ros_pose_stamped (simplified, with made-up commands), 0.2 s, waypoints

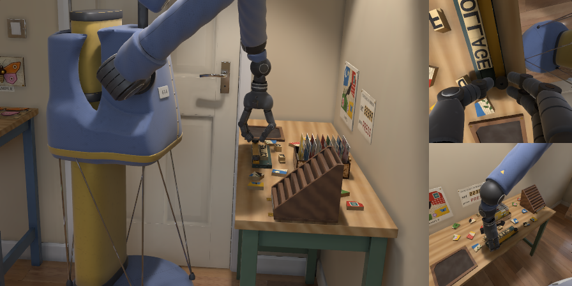R 485 67 872, -1 0 -100, -100 6 1, 24, tips 0 -24 177, 15 22 178, -15 23 178. Base. Camera 824 -1874 1414, -24 93 -28, 97 26 3
pose: {position: {x: 0.4854, y: 0.0674, z: 0.8725}, orientation: {x: 0.687, y: -0.727, z: -0.001, w: 0.003}}
gripper: {position: 0.0244}
thumb: {thumb_x: 0.0000, thumb_y: -0.0243, thumb_z: 0.1768}
index: {index_x: 0.0152, index_y: 0.0224, index_z: 0.1781}
middle: {middle_x: -0.0152, middle_y: 0.0227, middle_z: 0.1783}
base: {forward: 0.0000, left: 0.0000, turn_left: 0.000}

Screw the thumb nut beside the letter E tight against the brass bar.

pose: {position: {x: 0.4850, y: 0.0682, z: 0.8726}, orientation: {x: 0.823, y: -0.568, z: -0.002, w: 0.000}}
gripper: {position: 0.0239}
thumb: {thumb_x: 0.0000, thumb_y: -0.0242, thumb_z: 0.1770}
index: {index_x: 0.0152, index_y: 0.0223, index_z: 0.1782}
middle: {middle_x: -0.0152, middle_y: 0.0231, middle_z: 0.1783}
base: {forward: 0.0000, left: -0.0001, turn_left: 0.000}
